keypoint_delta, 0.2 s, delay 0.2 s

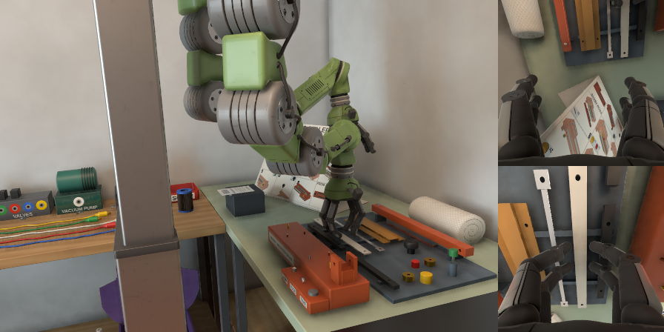R 230 431 1075, 0 100 0, -95 0 -31, 25, tips 18 -21 146, 18 21 147, -18 21 147, -18 -20 147. L 295 266 1297, 12 99 -9, -98 11 -15, 126, tips 18 74 147, 18 -74 147, -18 -74 147, -18 74 147. Base. Camera 472, -1 22 98, 100 6 0

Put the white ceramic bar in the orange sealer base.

R500514500505500502497500499i500500500m500500500r500500500 L500500500500500500500500500
